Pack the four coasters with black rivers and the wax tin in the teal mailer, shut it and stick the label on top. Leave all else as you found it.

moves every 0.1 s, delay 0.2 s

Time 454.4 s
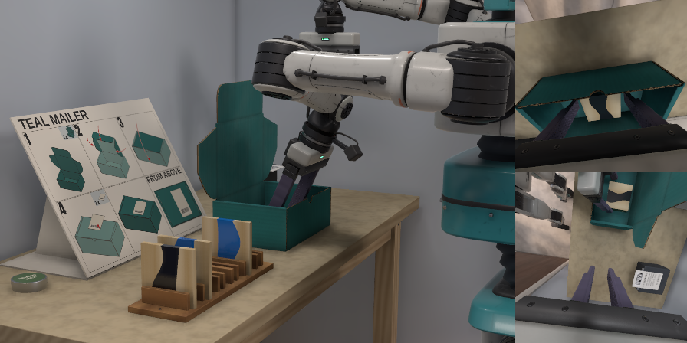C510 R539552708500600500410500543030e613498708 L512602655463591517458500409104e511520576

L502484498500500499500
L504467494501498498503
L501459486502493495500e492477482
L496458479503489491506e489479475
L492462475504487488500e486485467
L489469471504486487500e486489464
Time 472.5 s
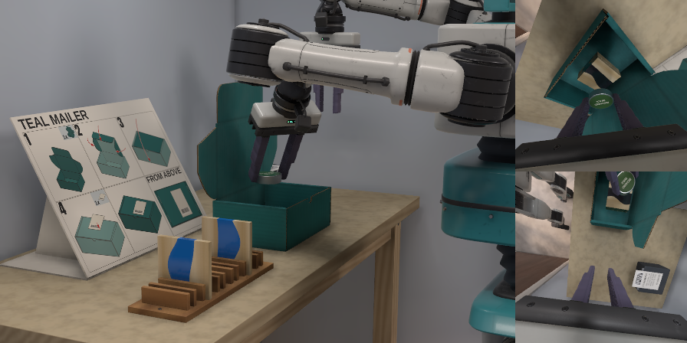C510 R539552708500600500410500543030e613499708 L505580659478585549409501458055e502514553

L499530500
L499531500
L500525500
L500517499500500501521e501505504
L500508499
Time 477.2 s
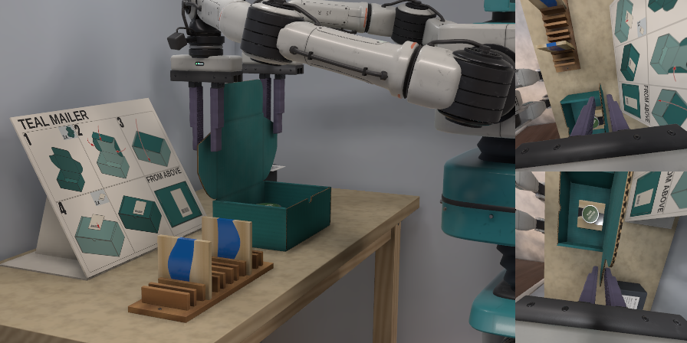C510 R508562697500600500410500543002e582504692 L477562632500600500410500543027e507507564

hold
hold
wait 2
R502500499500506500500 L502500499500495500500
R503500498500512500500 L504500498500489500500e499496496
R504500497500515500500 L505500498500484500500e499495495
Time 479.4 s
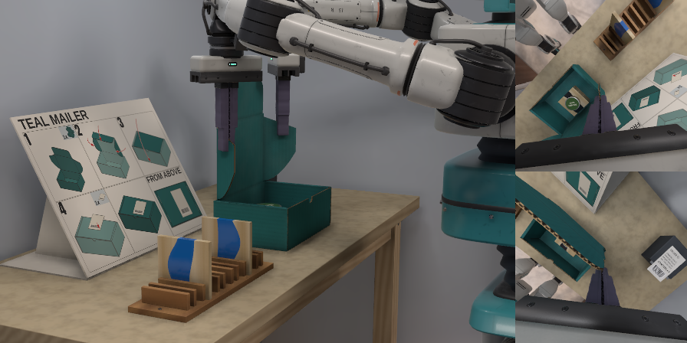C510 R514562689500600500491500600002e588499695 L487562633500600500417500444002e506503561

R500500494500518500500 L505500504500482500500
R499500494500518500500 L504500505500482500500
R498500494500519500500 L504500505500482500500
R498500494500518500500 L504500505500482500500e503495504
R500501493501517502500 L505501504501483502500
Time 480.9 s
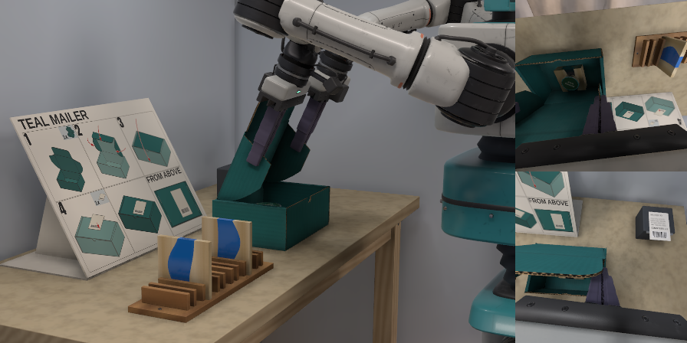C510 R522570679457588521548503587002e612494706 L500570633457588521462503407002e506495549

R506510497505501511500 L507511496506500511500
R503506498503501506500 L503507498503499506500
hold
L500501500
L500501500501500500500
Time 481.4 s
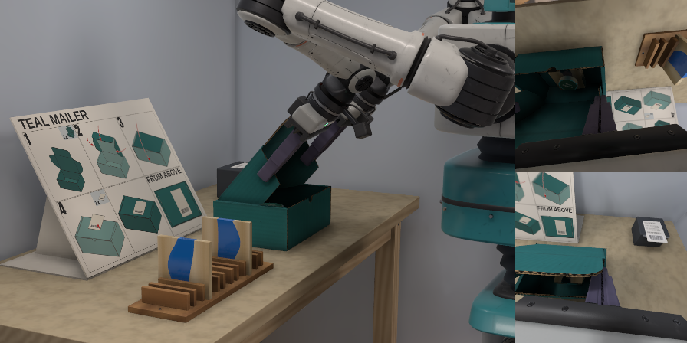C510 R526575677440575528548505588002e615498709 L504575631441575528462504408002e507495553

hold
hold
L500501500500500500512
hold
hold
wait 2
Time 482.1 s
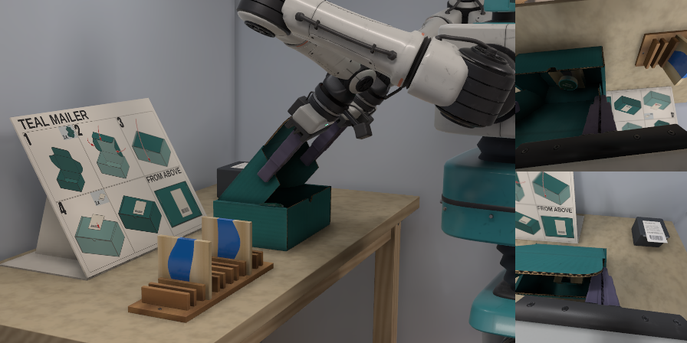C510 R526575677441575528547504588002e615498709 L504575631441576528462504408002e507495553

hold
L501498499
L509491495
L516485490500500499500
L512485483497500494500e501488483
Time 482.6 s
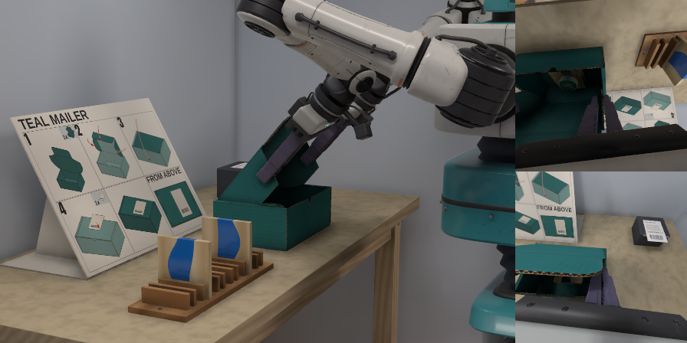C510 R526575677441576528548505588002e615498709 L504574630441576528462505408014e507494553

L505489477496499488516e497492469
L502494479500497485500
L502499484505495484532
L504502488509494485500
L505502490511494486515
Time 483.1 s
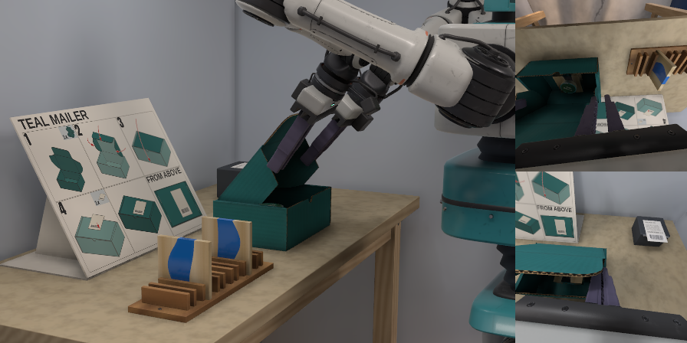C510 R526575677441576528548505588002e615498709 L509568621455585526466511407039e505493537

L505502491511493487500
L505502491511493487514
L504502492511493487500
L503501492511493487509e503516464
L502501493511494487500e505517464
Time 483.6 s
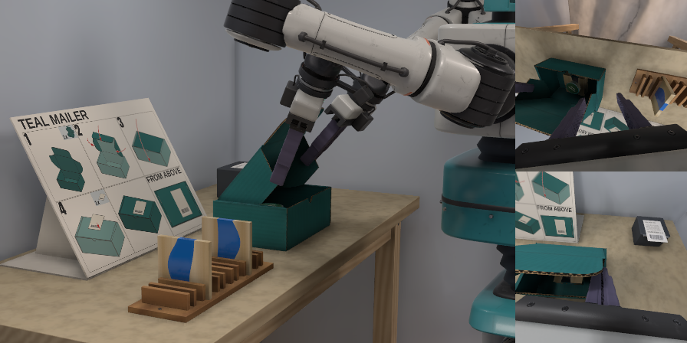C510 R526575677441576528548505588002e615498709 L512569615473588540484537409075e503503517

L501502493511494486504e507519464
L498503495511493487500e508519467
L496503496511493487500e510517470
L494502498511493487500
L492502500511493487500
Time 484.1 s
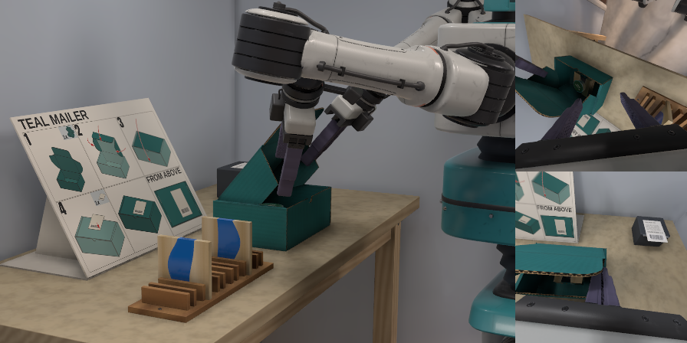C510 R526575677441576528548505588002e615498709 L512570612488582556507557418088e508512498

L492501503511494487500
L493500505511494487500
L493500507512493487500
L493500508512493487500
L492499508511493487500
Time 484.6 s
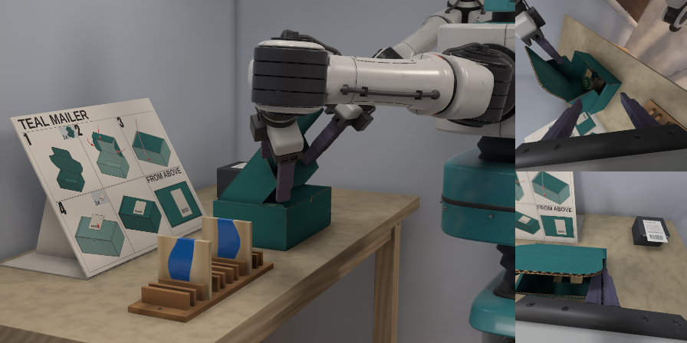C510 R526575677441576528548505588002e615498709 L508571613499569572533568435088e512520489

L493498509511493487500
L493498510511493487500
L493499511511494487500
L492501515510494488500
L494504520509494490500
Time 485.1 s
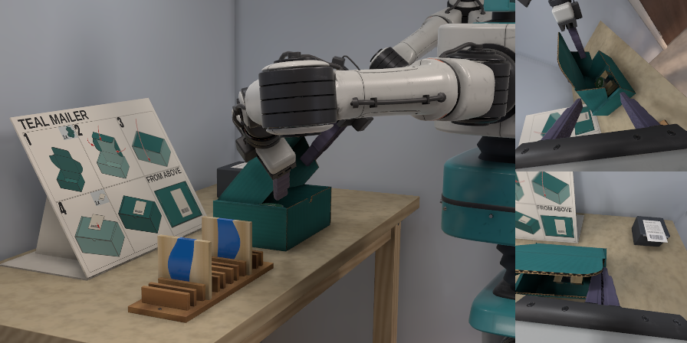C510 R526575677441576528548505588002e615498709 L504570618504551586558569456088e514526487

L498508524506497495500e487503521
L500512526e484497527
L501512527500500500500e484495530
L502511524e487495527
L501506514
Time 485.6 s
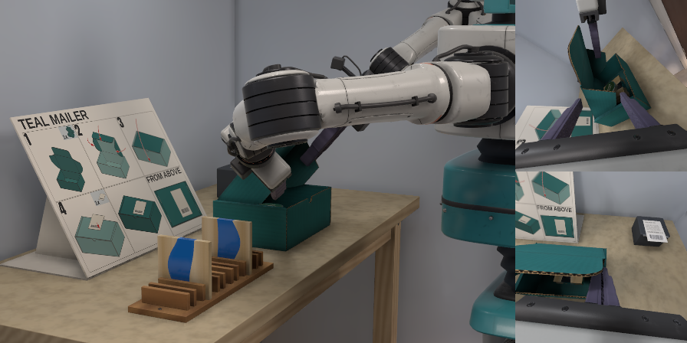C510 R526575677441576528548504588002e615498709 L502574631504541591568566468088e506527499

hold
hold
R500500500500500501512 L499500499500500500480
hold
L500501500
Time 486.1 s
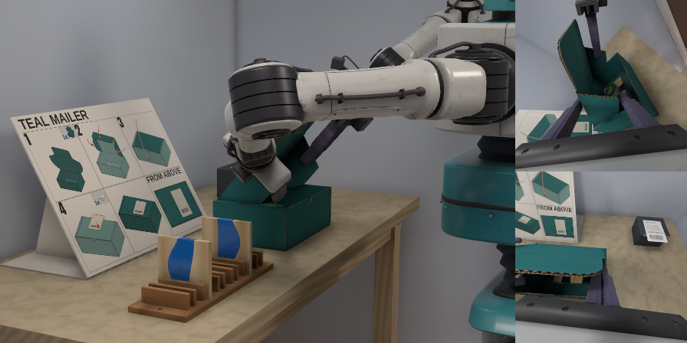C510 R526575677441576528548505588002e615498709 L502576636504541591568566467088e505526503

hold
R500500500
hold
hold
L501501500499500500493
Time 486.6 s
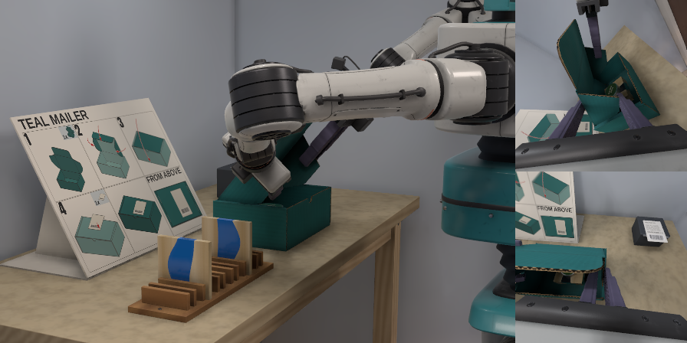C510 R526575677441576528548505588014e615498709 L502576636504541591568566468073e505527503

L501501500499500500504
hold
hold
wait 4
R509492495
R519484493500500498500
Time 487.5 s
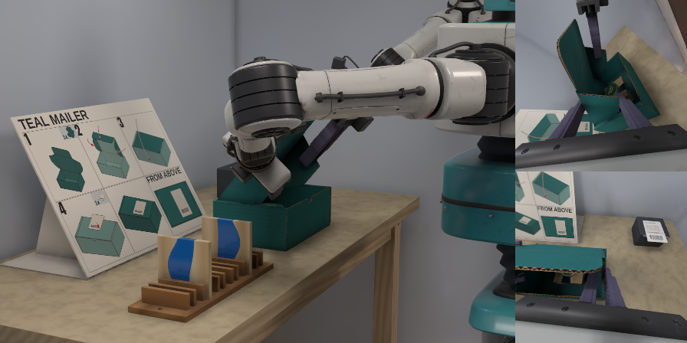C510 R526575677441575528548505588014e615498709 L502576636503541591568566468073e504526503

R523483501498499493500
R521485509495498488511e527489500
R516482506497493487500
R511478499501487489521
R509476494503484492500
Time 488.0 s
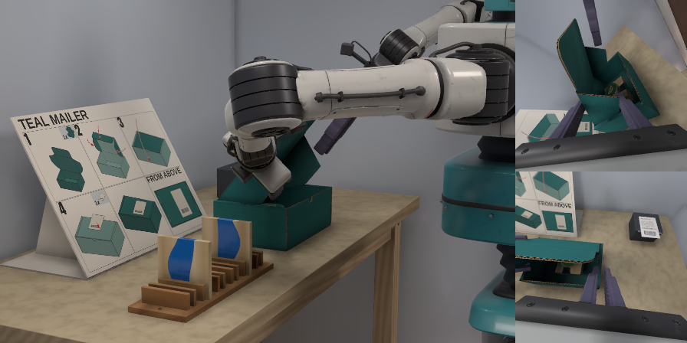C510 R535567678449583523545502589014e626493709 L502576636503541591568566468073e505526503

R507475492504483493523
R507475492505482494500
R506476491505482494508
R505478490504483494500
R502480489504483494506e496489494
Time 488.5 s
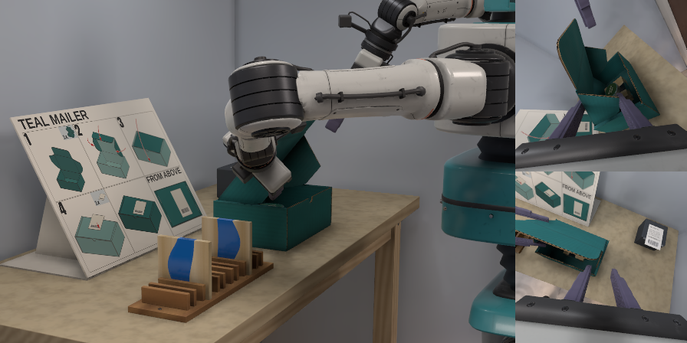C510 R540553674456588515515491599053e631490708 L502576636503541591568566468073e504526503

R499483488505483494500e492488493
R497486488505483494504e488490493
R494489487504483494500e484491493
R490491485504483494500
R487495484505483494500
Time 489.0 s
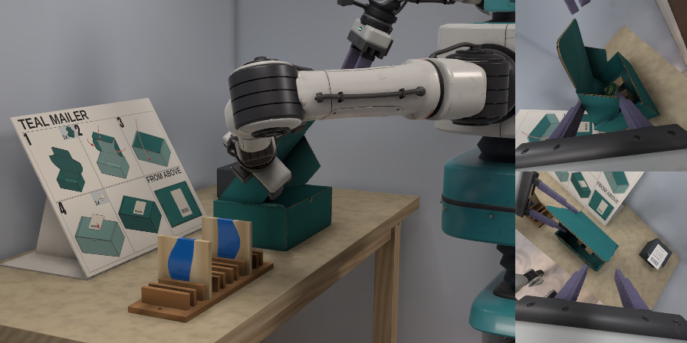C510 R540543667462592509480482596063e626484704 L502576636503541591568566468073e504526503

R484498483505483494500
R481499483504483494500
R479499485504483494500
R479500487504483495500
R478500489504483495500
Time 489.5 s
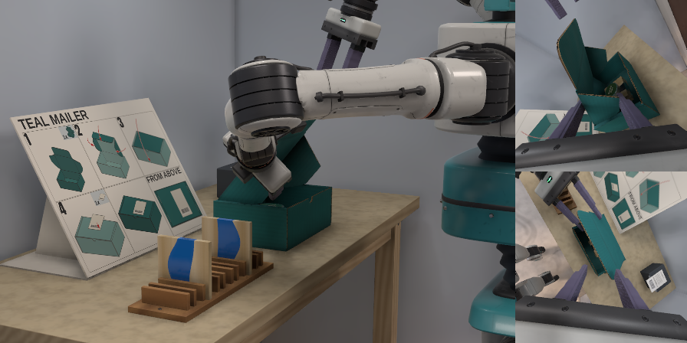C510 R532541658471596506448479583063e610481698 L502576636503541591568566468073e504525503

R477499492504483495500
R476498495505482494500
R474498498505482494500
R475500500504484495500
R483510499504487498500e485503489
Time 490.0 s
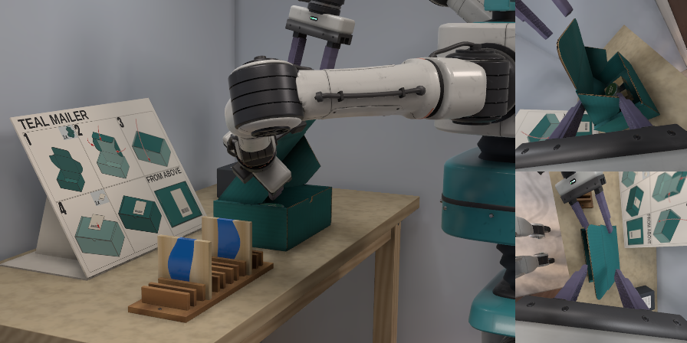C510 R519540653480598506421480558063e594482689 L502576636503541591568566468073e504525503

R493521497504491500500
R502527496504495503500
R507529496503498504500
R509532496502500505500
R507535498503501506493
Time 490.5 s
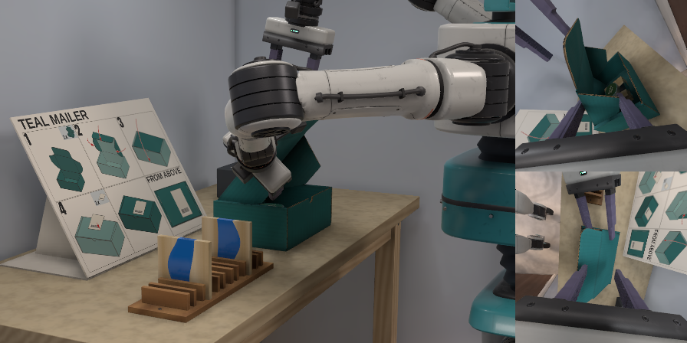C510 R514549652480598510412478542063e590484688 L502577636503541591568566468073e504526503

R502534501504501508500
R497532503504500508483
R492526506503500507500
R488521507503500505500
R492515505
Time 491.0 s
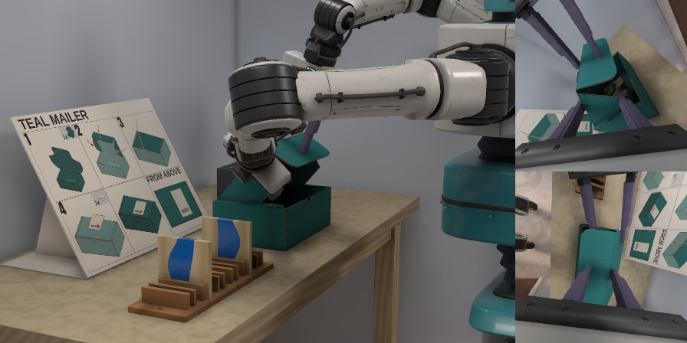C510 R515565651467593515416464540046e591488691 L502577636503541591568566468073e504526503

hold
hold
hold
L501499500500500499514
hold
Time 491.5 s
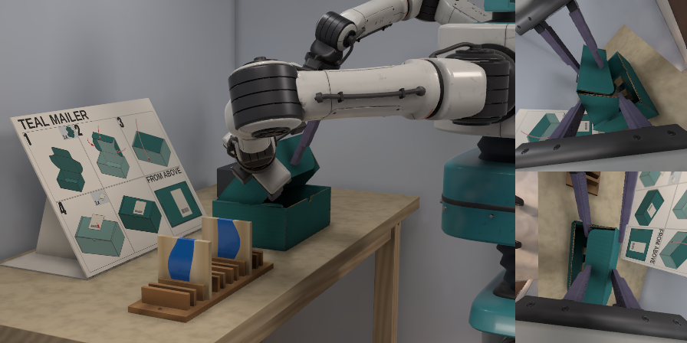C510 R513568652464592517417460539047e590489691 L502577636503541591568566468073e504526503

hold
hold
hold
L501501500
L500500498
L499495486
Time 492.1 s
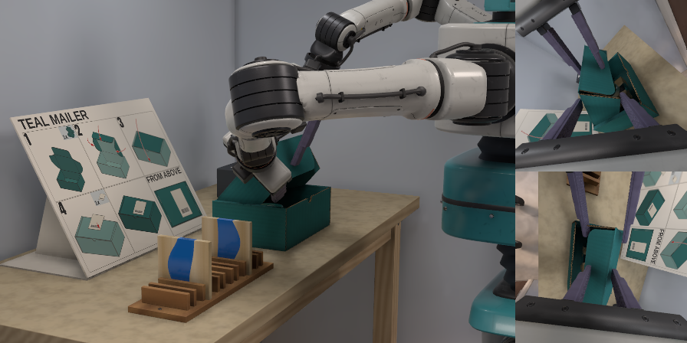C510 R513569652464592517417460539047e590489691 L502576636503541591568566468087e505526503

R500503502500501500500 L498488473
R501505501501501503500 L498485466
R503507500503501505500e502496499 L499486469499500500496
R505510499504500508500e502495498 L497491486495500498500
R506513499506500511500 L494495503491499495481
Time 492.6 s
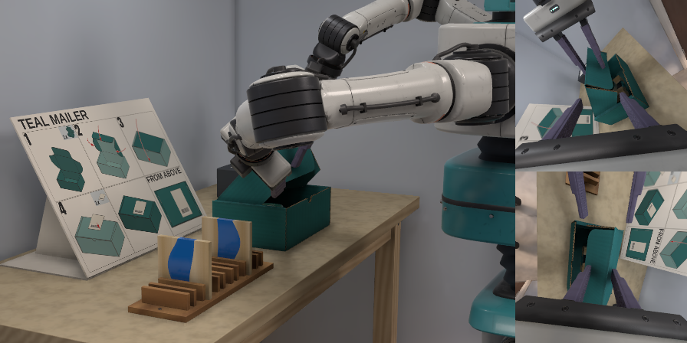C510 R513570652460590519419456538047e590489691 L502570622503542591568565468087e513528488

R506514499506500512500 L492497512487497493500
R505514499506501512500 L491497513485496492483
R505514499505501511500 L491496513484495492500
R504514499505500510500 L491496513484496492483
R503512500505500509500 L491496513484496493500e488478537
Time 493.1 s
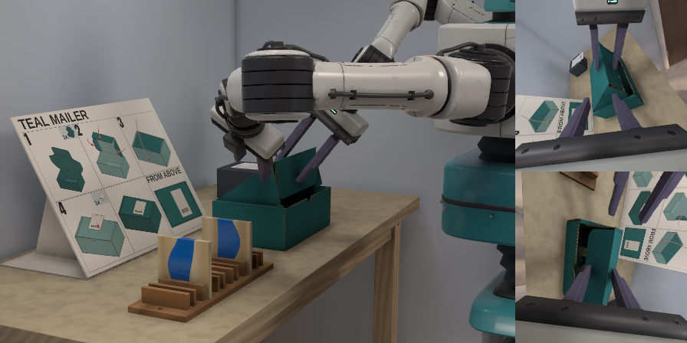C510 R517576651441576528431435533047e588489689 L498568627505561579578547458051e506519500

R503510500503500506500 L492496512484496493484e491477537
R503506500498500497500 L492495512484496492500
R504504499494501487503 L492494512484496492489
R504502499492501483500e510490504 L493494512485496493500
R505503498491500483507e509493504 L493494511485496493495
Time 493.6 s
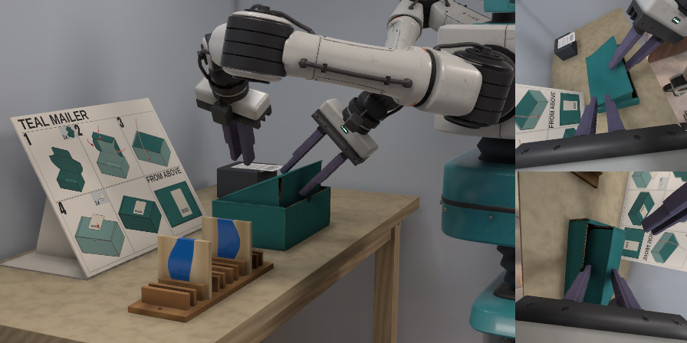C510 R519581650441575529432434532047e586491689 L493565633512581557587520454003e501508521

R505504498491500483500 L494495510486496493500
R505506498491500483500 L495496509489497495500
R504506497492500483500 L497497505494498498500
R504507497492500483500
R503508497492500483500
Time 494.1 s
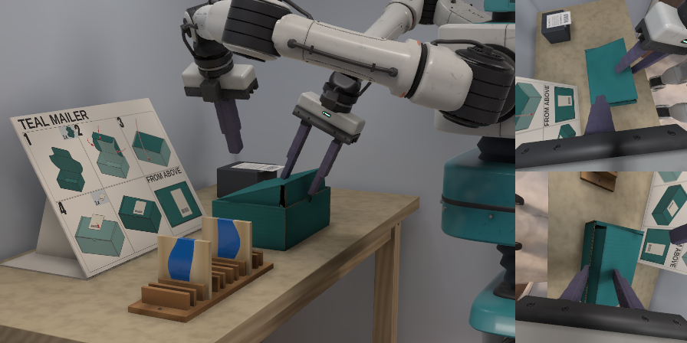C510 R521583649469594515415465540054e588491691 L491562638519590539590500457000e501504540

R503510498492500485500
R502509498494500489500
R501508499496500492500
R501509499
R500509500
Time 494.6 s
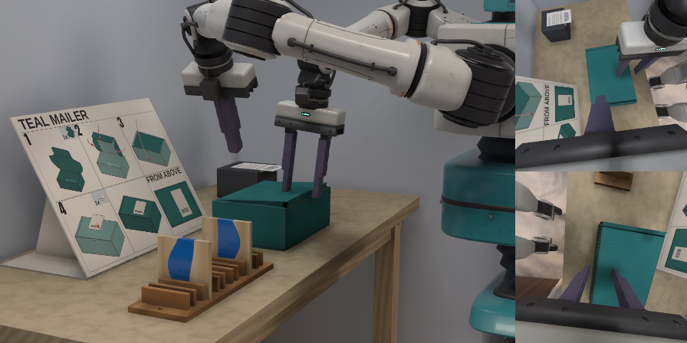C510 R522587648493600504410492543054e584499691 L490562638518590539590500457000e501503540

R500506500
R500500500
R500487500
R500474504
R498474520503502505500
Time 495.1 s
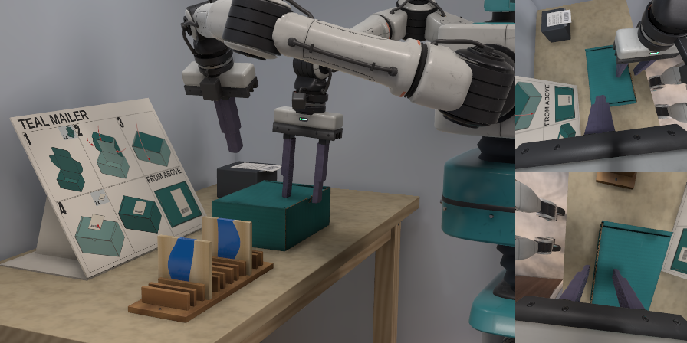C510 R522587648493600503410493543054e584499691 L490562638518590539590500457000e501503540

R497483537507504509500e523485512
R497492547509505511500e526488514
R496497551509505513500e527494516
R496499552510505513500
R497499553510506513500
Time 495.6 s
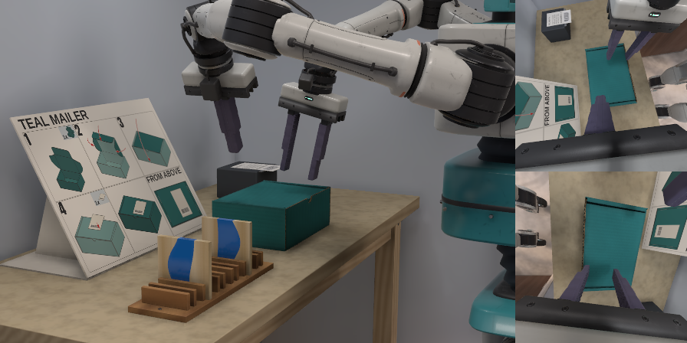C510 R521579668477596516416472547054e596493698 L490562638518590539590500457000e501503540

R497499553510506513500
R497499553510505513500
R497498552510505513500e525513516
R498498552510506513500e525520517
R498499553510506513500e523521515
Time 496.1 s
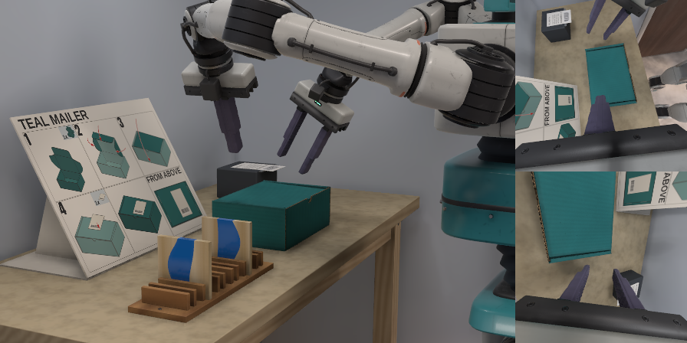C510 R519578697457583536432444547054e610496706 L490562638518590539590500457000e501503540

R498499552510505513500e523526514
R498500552510505513500
R499503550510506513500
R499507542509505512500
R499510533507504510500
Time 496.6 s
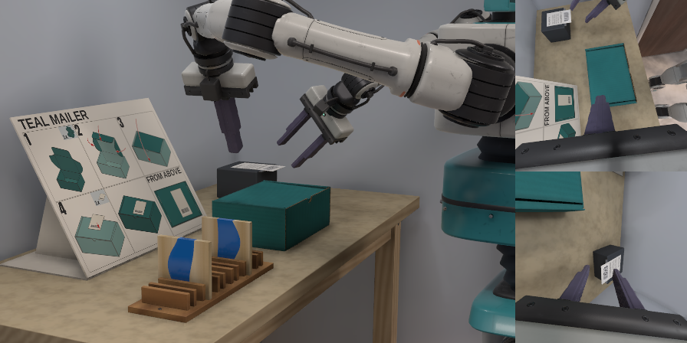C510 R517578726444562554453422541054e621509713 L490562638518590539590500457000e501503540

R499507518504502506500
R500502505
hold
hold
R495504505
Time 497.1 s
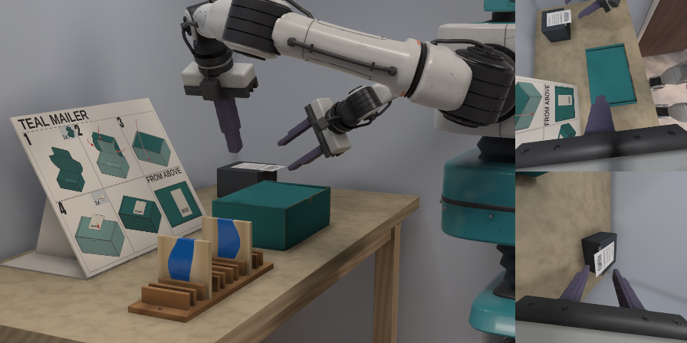C510 R517581735440553560463415538054e623515715 L490562638518590539590500457000e501503540

R490508510
R489510512
R489510511
R489510511
R490509510e489503498
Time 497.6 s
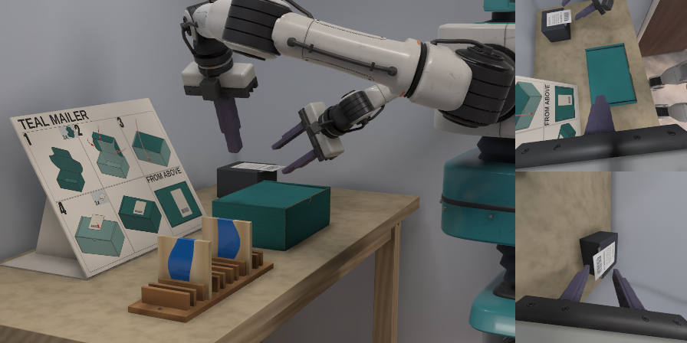C510 R512585739440553560462415538054e619517714 L490562638518590539590500457000e501503540

R494506506e492499498
Re497499499
hold
R500499500500500500460
R500500500500500500460
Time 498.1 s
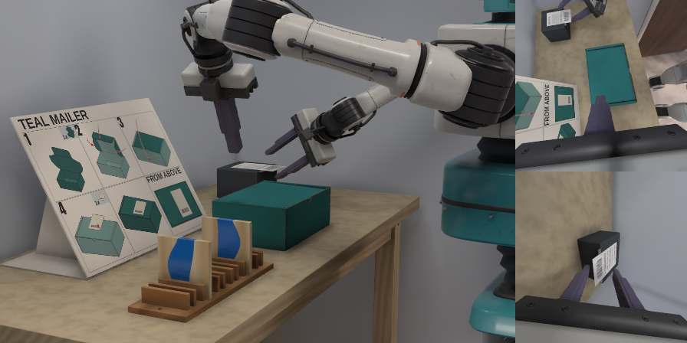C510 R509587742440553560463415538054e616517713 L490562638518590539590500457000e501504540

R500500499500500500460
hold
R500500500500500500465
hold
hold
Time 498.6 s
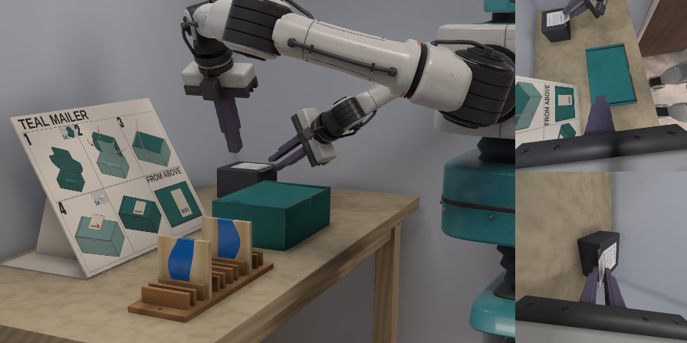C510 R509587742440552560463415537004e616517713 L490562638518590539590500457000e501503540

hold
hold
hold
R502491500
R503480500
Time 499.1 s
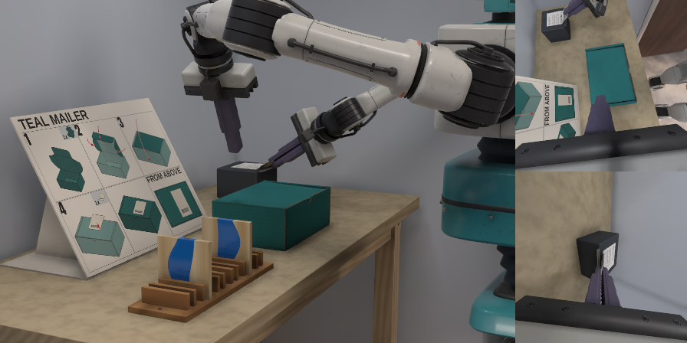C510 R509586742439551561462414535000e616517713 L490562638518590539590500457000e501504540

R500469500
R500468497
R500468488500500499500
R500469476501500499500e498481496
R501473464502500498500
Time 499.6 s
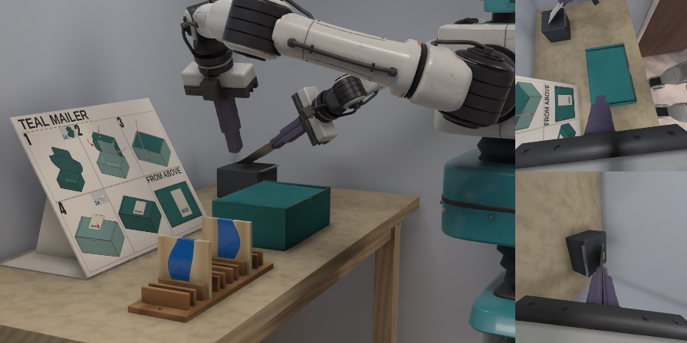C510 R510572740440553560462415537000e620510713 L490562638518590539590500457000e501504540

R501479456503500497500
R501485452503499497500
R502490450502499498500
R502494449502499498500e475487488
R501497448502499497500
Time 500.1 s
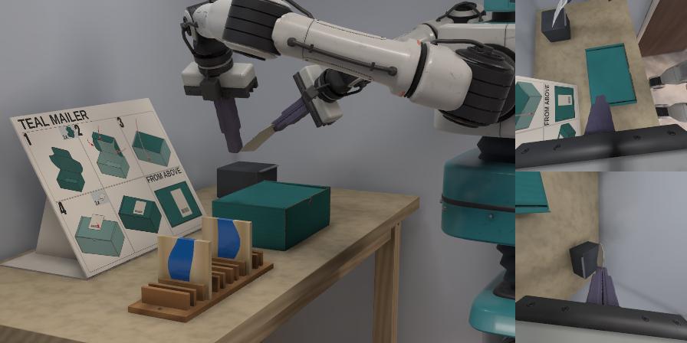C510 R511561716441553561458415533000e613502709 L490562638518590539590500457000e501503540

R501499448502500497500
R502501448502500497500
R502502449503499498500
R502503449503499498500e464494473
R501504449502499497500e463495469
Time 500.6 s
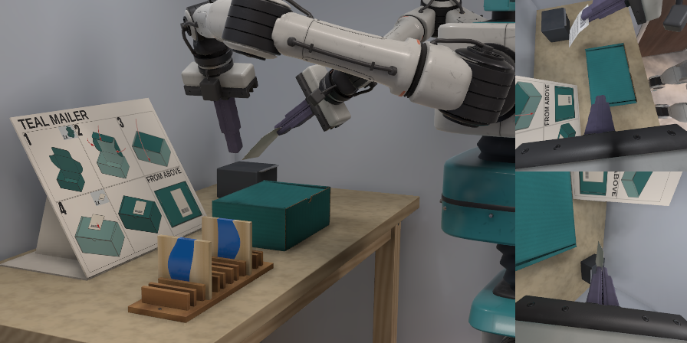C510 R513560687443552563454416528000e595497699 L490562638518590539590500457000e501503540

R501505450502499497500
R502506455502499498500
R502506464501499498500
R501503480
R500501494
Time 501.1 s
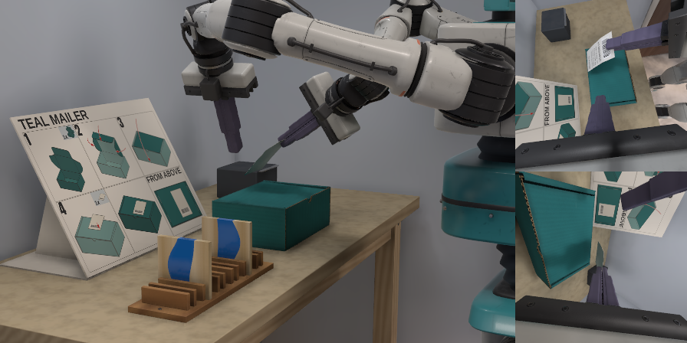C510 R514563662444552564450417524000e577497682 L490562638518590539590500457000e501503540

R499500500500500500500
hold
R500502500
R501513500
R502523500
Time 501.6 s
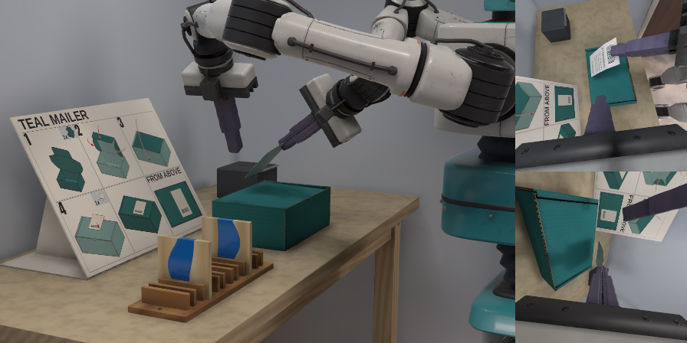C510 R514563660444553564450417524000e576498681 L490562638518590539590500457000e501503540

R506524498
R510521495e493504492 L501501503
R510519495e493497487 L507506515
R509518496e494501491 L514513528
R507517498 L518519538
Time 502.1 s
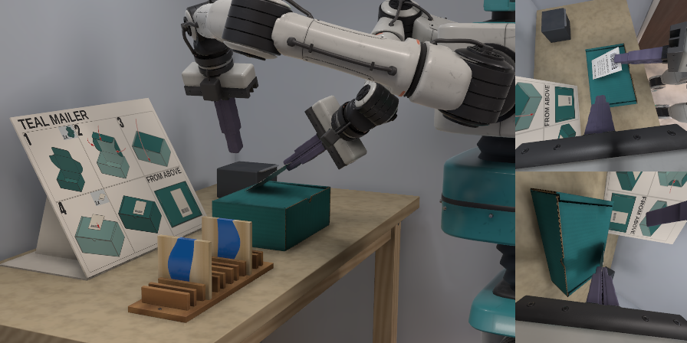C510 R517575658444552564450417524000e572501677 L492563641518590539590500457000e502504542

R505515498 L520522544
R503509498 L521524544e510511540
L519528539e511513536
L511531524e507515522
L504531509
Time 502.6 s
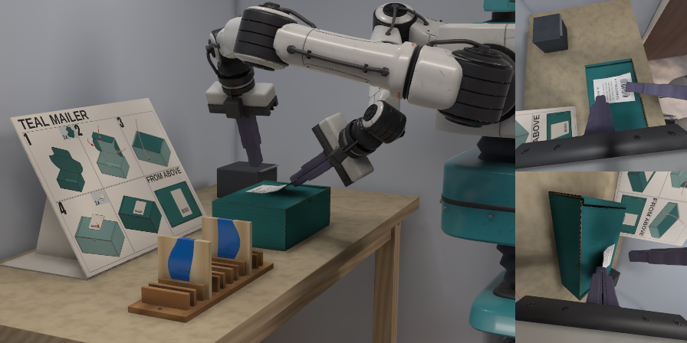C510 R520581657444552564450417524000e570505675 L502576663519590539590500457000e506510564

L499523501
L500514499
L500506500
hold
hold
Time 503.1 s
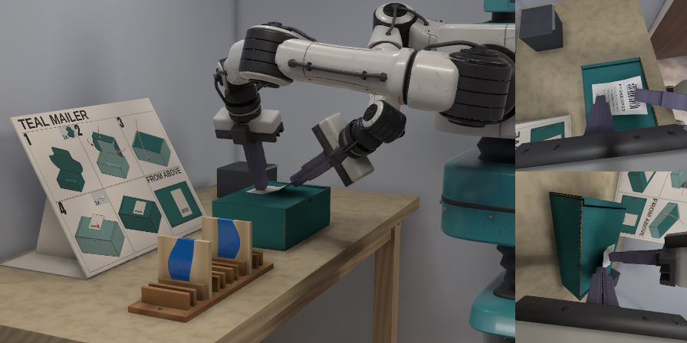C510 R520581657444552564450417524000e570505676 L503586665518590539590500457000e506515566

R500500501500500500516
hold
hold
hold
R504497495
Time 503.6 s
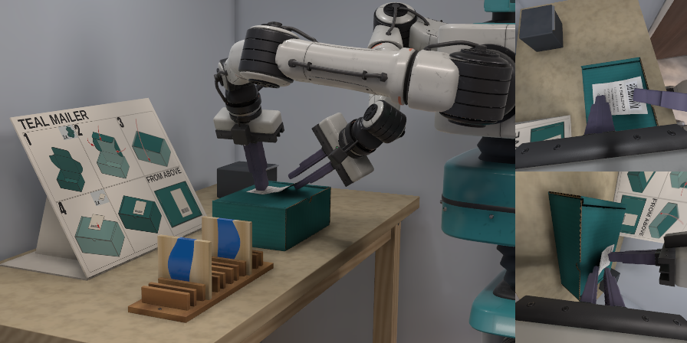C510 R520581657444552564450417524016e570505676 L503586665518590540590500457000e506515566

R512490488e497487487
R525487486500500500522e499471480
R540489493e503464477
R546493500500500500518e506465477
R543495503e506472480
